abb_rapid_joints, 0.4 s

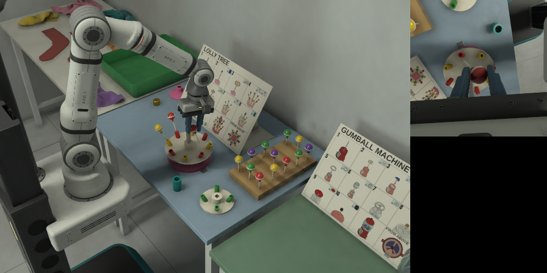R joints 18 8 121 3 57 -95, 423 -106 222, -9 7 -99, -97 24 11, 28. Torso joints 469. Base. Camera -301 -1086 1191, 48 60 -64, 78 -62 0
MoveAbsJ [17.7,8.0,121.3,2.7,57.1,-95.2], vmax, fine, tool0;
g_MoveTo 28.0;
Set_torso [468.6];
Set_base [0.0,0.0,0.0];

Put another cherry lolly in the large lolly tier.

MoveAbsJ [7.7,-5.2,139.5,1.3,46.2,-92.3], vmax, fine, tool0;
g_MoveTo 22.0;
Set_base [-0.1,0.0,0.0];
